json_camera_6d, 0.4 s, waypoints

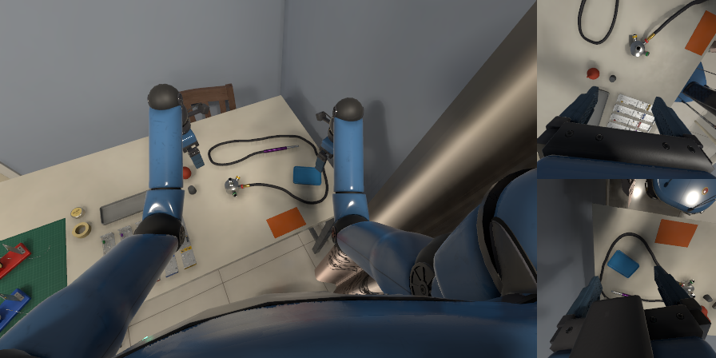R 210 -68 853, -1 49 87, -73 59 -34, 94. L -245 -85 793, 1 47 88, 56 73 -40, 94. Camera 941, 0 -52 -85
{"right": {"position": [0.210, -0.068, 0.853], "rotation": [0.680, 0.641, -0.355, -0.733, 0.589, -0.340], "gripper": 0.094}, "left": {"position": [-0.245, -0.085, 0.793], "rotation": [0.828, -0.498, 0.256, 0.560, 0.727, -0.397], "gripper": 0.094}}

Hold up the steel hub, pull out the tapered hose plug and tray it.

{"right": {"position": [0.202, -0.067, 0.854], "rotation": [0.699, 0.629, -0.340, -0.715, 0.614, -0.335], "gripper": 0.085}, "left": {"position": [-0.243, -0.082, 0.798], "rotation": [0.827, -0.508, 0.239, 0.561, 0.725, -0.400], "gripper": 0.087}}
